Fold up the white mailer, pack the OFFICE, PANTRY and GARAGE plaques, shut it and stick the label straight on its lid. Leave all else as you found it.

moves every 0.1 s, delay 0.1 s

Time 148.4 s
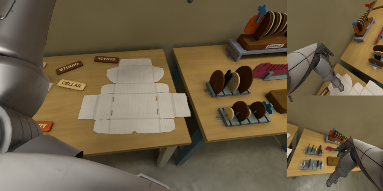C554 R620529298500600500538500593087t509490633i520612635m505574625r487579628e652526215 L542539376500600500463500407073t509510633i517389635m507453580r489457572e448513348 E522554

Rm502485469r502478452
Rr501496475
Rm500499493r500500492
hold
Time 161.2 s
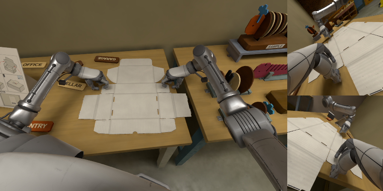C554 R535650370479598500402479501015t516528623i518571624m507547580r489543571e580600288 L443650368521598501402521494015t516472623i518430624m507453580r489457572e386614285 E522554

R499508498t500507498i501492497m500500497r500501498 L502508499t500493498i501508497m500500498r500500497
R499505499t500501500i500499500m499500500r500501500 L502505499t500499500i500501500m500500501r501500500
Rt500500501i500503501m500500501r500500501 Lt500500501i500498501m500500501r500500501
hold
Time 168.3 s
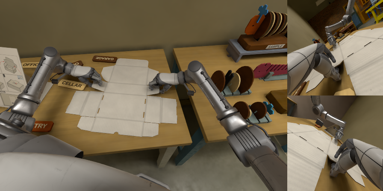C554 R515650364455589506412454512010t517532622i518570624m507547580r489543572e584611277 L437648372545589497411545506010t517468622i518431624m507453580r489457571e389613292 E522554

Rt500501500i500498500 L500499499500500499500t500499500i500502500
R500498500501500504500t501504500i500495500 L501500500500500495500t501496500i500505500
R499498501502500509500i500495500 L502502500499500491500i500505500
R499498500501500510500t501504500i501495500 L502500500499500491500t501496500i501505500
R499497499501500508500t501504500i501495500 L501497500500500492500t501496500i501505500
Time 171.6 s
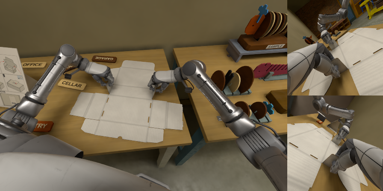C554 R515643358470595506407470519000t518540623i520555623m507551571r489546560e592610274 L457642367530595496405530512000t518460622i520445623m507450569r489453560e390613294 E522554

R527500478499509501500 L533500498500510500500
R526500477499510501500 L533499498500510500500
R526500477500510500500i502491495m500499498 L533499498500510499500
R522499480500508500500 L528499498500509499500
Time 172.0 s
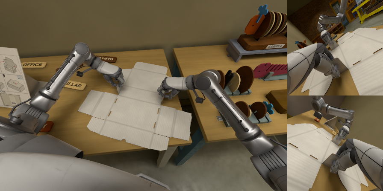C554 R526643349471595510410469531000t518541622i520556623m507550569r489546560e602616261 L470643366529595492408530524000t518460622i520444623m507451567r489453560e397614301 E522554

R517499485500506501500 L521499498500507500500e519502513
R509500492 L512499499
R503500496500501500500
hold
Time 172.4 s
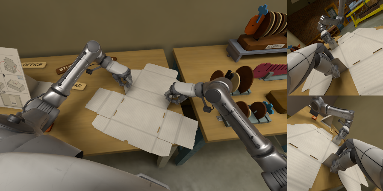C554 R533643343472595513413469539000t518541622i520556623m507549568r489546560e606619252 L479643366528595490411530533000t518460622i520444623m507451567r489453560e404615307 E522554

hold
L501499498
R501499499
R502499500 L502499499 B499501500
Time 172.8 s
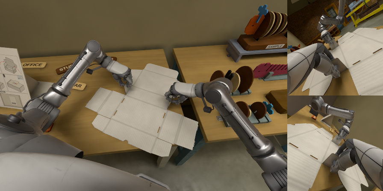C554 R534643343472595513413470540000t518541622i520556623m507549568r489546560e606619251 L479643366528595490411530533000t518460622i520444623m507451567r489453560e404615307 E522554

R503499500 L503499500 B498502500
R503499500 L504499500 B498503500
R504499500 L505499500 B497503500
R506500501 L506499500 B496504500
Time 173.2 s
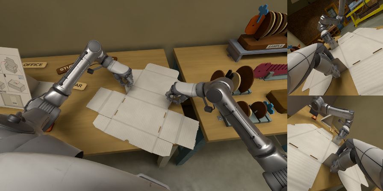C554 R535643344472595513413469540000t518541622i520556623m507549568r489546560e607618252 L480643366528595490411530533000t518460622i520444623m507451567r489453560e405615307 E522554

R507500502 L507499500i502509496 B495505500
R508499502 L508499501 B495506500
R508499502 L509499502 B495507500
R509499503 L510499502 B494507500
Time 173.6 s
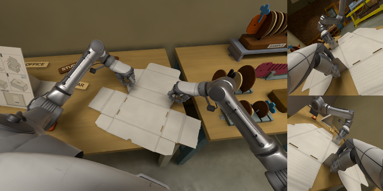C554 R538643345472595513413470540000t518541622i520556623m507549568r489546560e608618252 L483643367528595490411530533000t518459622i521444624m507451567r489453560e407615309 E522554

R510499503 L510499502 B493508500
R511499503 L511499502 B492509500
R512499503 L512499503 B492509500
R512499504 L513499503 B492509500
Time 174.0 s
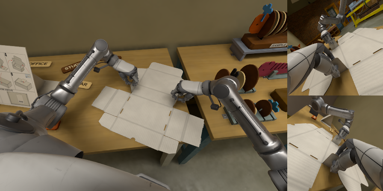C554 R542643346472595513413469540000t518541622i520556623m507549568r489546560e610616252 L487643369528595489411530533000t518459622i521443624m507451567r489453560e410615311 E522554

R513499504 L514499503 B491510500
R515499504 L515499504 B490511500
R514499504 L514499504500500499500 B490512500
R514499504 L514499504 B490512500
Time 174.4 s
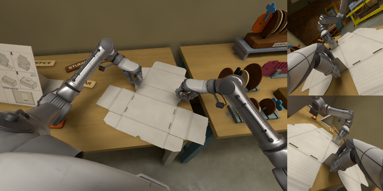C554 R547643348472595513413469540000t518541622i520556623m507549568r489546560e612614253 L492643371528595489411530533000t518459622i521443624m507451567r489453560e414615313 E522554

R515499505t505517492 L516499504 B490512500
R516499505t505517492 L516499504 B489512500
R517499505t505517492 L517499504 B489512500
R516499505t505517492 L516499504 B489513500
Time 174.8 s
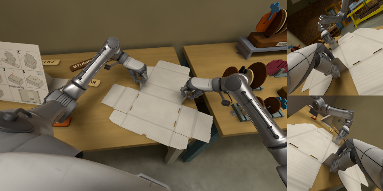C554 R554643350472595513413469540000t518541622i520556623m507549568r489546560e614612253 L499643373529595489411531533000t518459622i521443624m507451567r489453560e419615316 E522554

R516499505t505517492 L517499504 B489513500
R516499506t505517492 L517499505 B488513500
R517499505t505517492 L516499505t505483492 B488513500
R517499505t505517492 L517499505t505483492 B488513500
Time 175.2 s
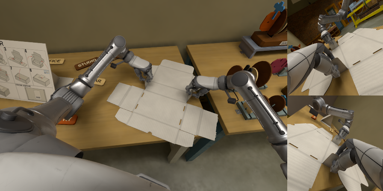C554 R561643353472595513413469540000t518541622i520556623m507549568r489546560e616610254 L506643376529595489411531533000t518459622i521443624m507451567r489453560e425614319 E522554

R516499505t505517492 L517499505t505483492 B489513499
R516499506t505517492 L517499505t505484492 B489513500
R516499505t505517492 L517499504t505484492 B489513500
R516499505t505517492 L516499504t505484492 B489513500
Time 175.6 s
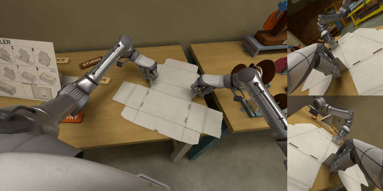C554 R568643356472595513413469540000t518542622i520556623m507549568r489546560e617608256 L513643378529595489411531533000t518459622i521443624m507451567r489453560e431613323 E522554

R515499505t505517492 L515499504t505483492 B489513500
R515499505t505517492 L516499504t505483492 B489512500
R514499504t505517492 L515499504t505484492 B489511500
R514499504t505517492 L515499504t505483492 B490511500
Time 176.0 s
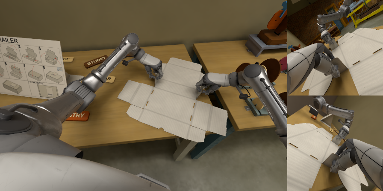C554 R574643358472595513413469540000t518542622i520556623m507549568r489546560e619605258 L519643380529595489411531533000t518459622i521443624m507451567r489453560e437611325 E522554

R514499504t505517492 L514499504t505483492 B491511500
R513499505t505517492 L513499504t506483492 B491511500
R512499504t505517492 L513499503t506484492 B491510500
R510499503t505517492 L511499502t506483492 B492509500
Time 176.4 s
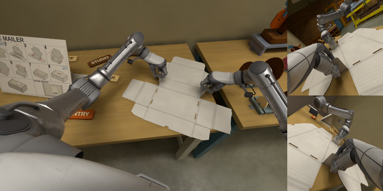C555 R580643360472595513413469540000t518542622i520556623m507549568r489546560e619603260 L525643383529595489411531533000t518459622i521443624m507451567r489453560e441609327 E522554

R510499503t505517492 L511499502t506483492 B492509500
R510499503t505517492 L511499503t506483492 B493508500
R509499503t506517492 L510499502t506483492 B493507500
R508499502t506517492 L508499502t506483492 B494507500
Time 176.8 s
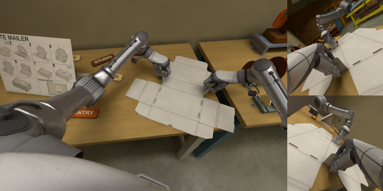C554 R584643362472595513413469540000t518542622i520556623m507549568r489546560e619601261 L529643384529595489411531533000t518459622i521443624m507451567r489453560e446608329 E522554

R507499502t506517492 L508499501t506484492 B495507500
R506499501t506517492 L506499501t506483492 B496505500
R504499502t506517492 L505500501t506483492 B496504500
R504499501t506517492 L505499500t506483492 B496504500
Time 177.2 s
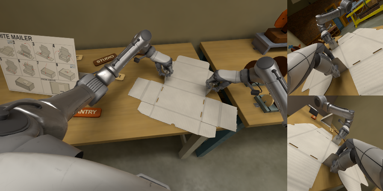C555 R588643363472595513413469540000t518542622i520556623m507549568r489546560e619600263 L532643386529595489411531533000t518459622i521443624m507451567r489453560e449606330 E522554

R503499500t506517492 L504499499t506484492 B497503500
R501499499t506517492 L502499499t506484491 B498502500
R501499499t506517492 L502499499t506483491
Rt506517492 Lt506483492
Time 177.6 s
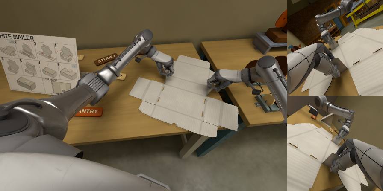C554 R589643364472595513413469540000t518542622i520556623m507549568r489546560e618599263 L534643386529595489411531533000t518459622i521443624m507451567r489453560e450606331 E522554

Rt506517492 Lt506484492
R499499499t506517492 Lt506484492
Rt506517492 Lt507484492i501510494
Rt506517492 Lt507484492
Rt506517492 Lt507484492
Rt506517492 Lt507484492i500511494
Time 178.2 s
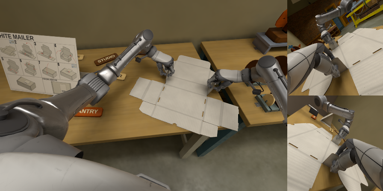C554 R589643364472595513413470540000t518542622i520556623m507549568r489546560e618599263 L534643386529595489411531533000t518458622i521443624m507451567r489453560e450606330 E522554

Rt506517492 Lt507484492
Rt506517492 Lt507484492i501510495
Rt506517492 Lt507484492
R499499499500500500500t506517492 L499499499500500500500t507484492 E497499
Rt506517492 Lt507484492 E479493
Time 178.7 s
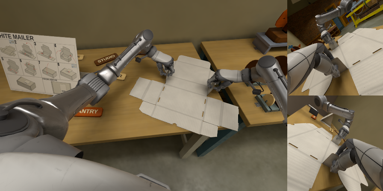C554 R589643364472595513413470540000t518542622i520556623m507549568r489546560e618599263 L534643386529595489411531533000t518458621i520443624m507451567r489453560e450606330 E522554

Rt506517492 Lt507484492 E451485
Rt506517492 Lt507484492 E425477
Rt507517492 Lt507484492 E417475
Rt507517492 Lt507484492 E433480
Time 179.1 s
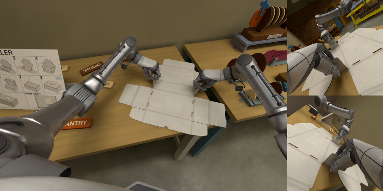C552 R567644375471595508408470526000t518542622i520556623m507549568r489546560e611600281 L508644388530595494407530518000t518458621i520443624m507451567r489453560e434607320 E513551

Rt507517492 Lt507484492
Rt507517492 Lt507484492
Rt507517492 Lt507484492
Rt507517492 Lt507484492
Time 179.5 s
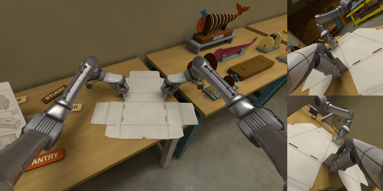C548 R531646385470595501405470504000t518542622i520556623m507549568r489546560e596602303 L471646385530595501405530497000t518458621i520443624m507451567r489453560e414609302 E500547

Rt507517492 Lt507484492
Rt507517492 Lt507484492
Rt507517492 Lt507484492
R497499499t504509496i501495497 L504499499t504492497i501505498
R491500499t500500499i500499500 L509499499t500499500i500501500
R484497498500499502500t500499500i500501500 L516497499500500498500t500501500i500499500
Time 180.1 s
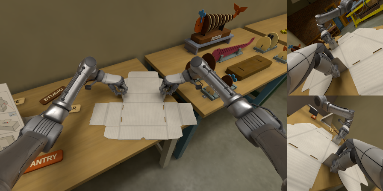C548 R530646385470595501405470504000t518542622i521557623m507549568r489546560e595602304 L471646385531595501405531496000t518459622i520442624m507451567r489453560e414609302 E500547

R479492497500499505500 L520492498500500495500
R479492498501500507500t500501500i500500499 L521492498500500493500t500500499i500500499
R481498498501500507500t500501500i500499498 L519498498501500493500i500501498
R482505497500500506500t500498500i500501497m500500501r500500501 L518505498501500494500t500502500i500498497m500500501
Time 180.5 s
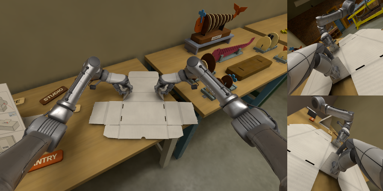C548 R523644385465594501407465503002t517537622i520562626m507549568r489546560e592603304 L478644385536593501407536496003t518463621i519438626m507451567r489453560e418610302 E500547

R481510497t500497501i499506496m500499505r500498505 L519510498t499504501i499492496m500501506r500502505
R481515498500500502500t499498501i498509496m500499506r500497507 L519515498500500498500t500502502i499491496m500502508
R485521499500500499500m500500506r500498507 L514521498500500501500t500498502i499495497m500502508r500501506
R493513499500500496500i499502498m500500506r500499506 L507512498500500504500i500499501m500500506r500501506
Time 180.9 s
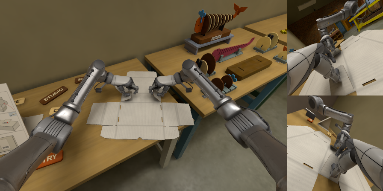C548 R515648385461592501408460503012t517531621i519570624m507548572r489544565e587605305 L485648385540592501408540497013t516471621i518431622m507452573r489455564e422611302 E500547

R496493498500500494500i499499499m500499506r500500504 L503488500500500506500t500500501m500500504r500501505
R501472499500500492500t499500503i501491497m500499503r500500501 L499468500500500508500i500502501
R507456499500500490500t500508499i502487496m500499498r500501497 L493455499500499511500m500500502r500501502
R514459488500500490500t501512497i502487496r500500497 L487459487500500511500
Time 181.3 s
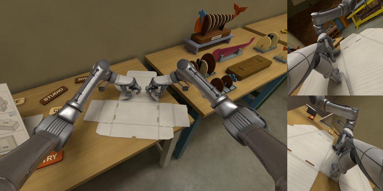C548 R514645385469595500405469503013t517531622i518573623m507547579r489543571e587603306 L486645385532595501405532497013t516471623i518429623m507453579r489456570e422610303 E500547

R521477469t501511497i502490497m500500497r500500497 L479477469t500499499
R526493456500500498500t499493503i499506504m500500502r500500503e541509472 L475493456499500502500t500498499
R527498452 L473498452
R527501452 L473501452t500498500
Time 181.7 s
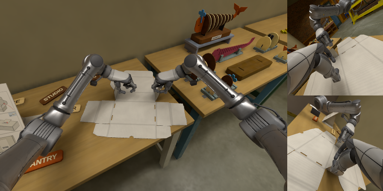C548 R522634374479598501402479503000t518541620i520562620m507547576r489543568e601602301 L478634374521598502402522496012t516470622i518430623m507453580r489457572e411612298 E500547

R527505453499500500500m500500502 L473506452499501500500
R527510454t500499500 L473510453
R526514454 L474514454
R526516454 L474517455499500500500
